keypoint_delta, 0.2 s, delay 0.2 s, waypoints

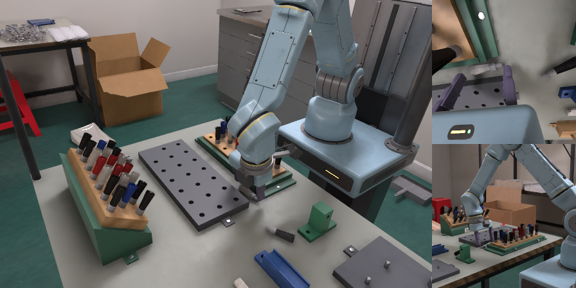R 114 473 543, 17 98 12, 57 0 -82, 72. Base. Camera 1307, 2 53 85, 100 -3 0

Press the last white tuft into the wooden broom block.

R501519501500501499503500501 B500500500
